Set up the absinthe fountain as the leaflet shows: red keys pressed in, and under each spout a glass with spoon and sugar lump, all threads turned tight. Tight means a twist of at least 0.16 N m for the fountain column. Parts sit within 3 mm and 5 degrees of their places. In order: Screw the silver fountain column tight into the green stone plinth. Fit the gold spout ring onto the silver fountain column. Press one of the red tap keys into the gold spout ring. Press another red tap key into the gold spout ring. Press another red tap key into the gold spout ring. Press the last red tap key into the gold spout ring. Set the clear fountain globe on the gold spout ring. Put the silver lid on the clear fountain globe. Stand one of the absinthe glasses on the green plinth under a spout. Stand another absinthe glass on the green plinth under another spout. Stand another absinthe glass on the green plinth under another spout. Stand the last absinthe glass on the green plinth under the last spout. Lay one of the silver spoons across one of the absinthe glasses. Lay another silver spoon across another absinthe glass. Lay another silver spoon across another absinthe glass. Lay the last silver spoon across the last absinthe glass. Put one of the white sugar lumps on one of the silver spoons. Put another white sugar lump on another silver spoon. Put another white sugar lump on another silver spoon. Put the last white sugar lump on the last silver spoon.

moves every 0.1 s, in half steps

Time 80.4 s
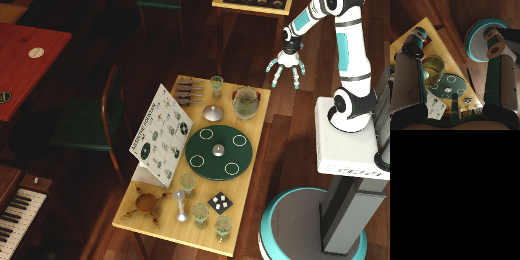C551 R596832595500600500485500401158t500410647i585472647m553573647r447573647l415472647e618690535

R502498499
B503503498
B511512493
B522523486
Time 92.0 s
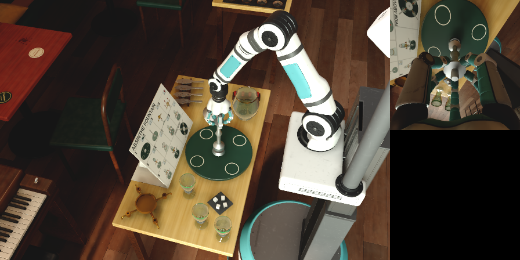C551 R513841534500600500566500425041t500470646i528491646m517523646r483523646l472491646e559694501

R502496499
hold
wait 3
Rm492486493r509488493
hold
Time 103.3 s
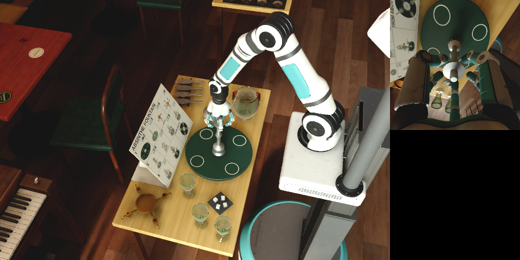C551 R513845534500600500565500424053t500465647i533489647m520528646r480528647l467489647e557696502

R503500500500506500500t500502500i498501500m500499500r501498500l503501499
R503500500500516500500t500506500i495502500m498496500r503496500l506502499
R503498500500532500500
R503498500500550500500t500506500i495501500m497496500r503496500l500501500
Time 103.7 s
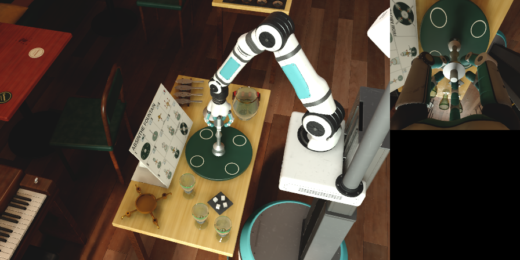C551 R513845534500600500550500414046t500469647i529491647m519525646r482526647l469490647e557696502

R503498500500574500500t500500499i495501500m497496500r501499500l500499500
R503500500500594500500i495501500m497496500
R503500500502602499500t500499499i499500500m499499500r500499499
R502498499502604499500t500507499i495502498m497496498r504492497l507502498
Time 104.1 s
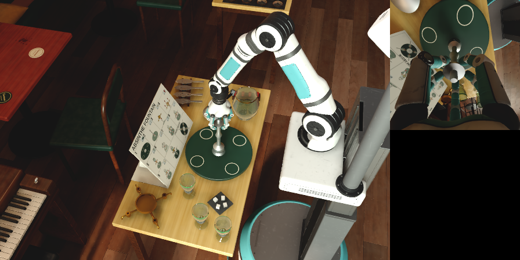C551 R514845534500600500482500402046t500469646i526491647m517523647r482527647l468490647e557696502

R500500500500606500500t500511497i490504495m493491495r508487494l513504495
R501500502500606500500t500513495i485506492m491488493r511483492l517505493
R501498502500604500500m490488493
R501498502500604500500
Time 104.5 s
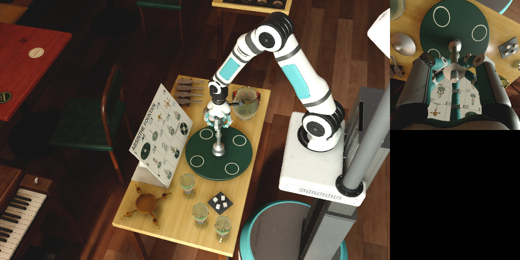C551 R513845534500600500417500444042t500472646i525492646m517523646r484526647l470491646e557696502

R502498503500604500500
R502498503500604500500r509483492
R502498503500606500500
R504498505502606499500
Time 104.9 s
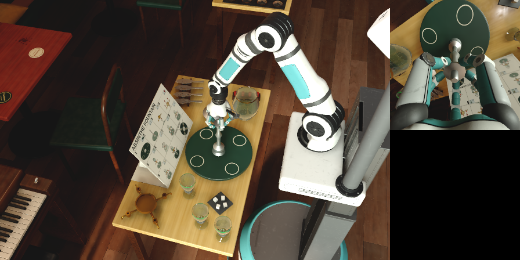C551 R513845534500600500402500520042t500472646i526492646m518523646r484527647l471491646e557696502

R505498504502604499500
R505498504500604500500
R505498504500604500500
R507498502500604500500
